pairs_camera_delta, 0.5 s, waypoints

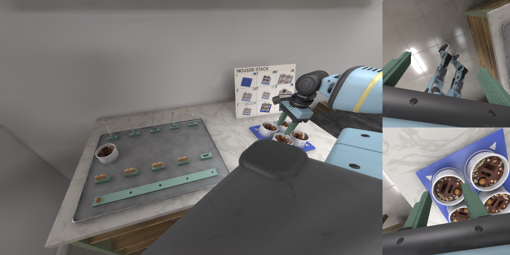R 413 -1 601, 1 73 68, -6 -68 73, 51. L -395 234 42, 0 75 66, 36 -62 70, 110. Base. Head -39 42. Camera 537, 0 -74 -67

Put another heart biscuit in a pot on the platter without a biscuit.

R: position x=-151 y=+13 z=-29 rotation rx=-0.5 ry=-24.6 rz=-22.2 | L: position x=+0 y=+0 z=+1
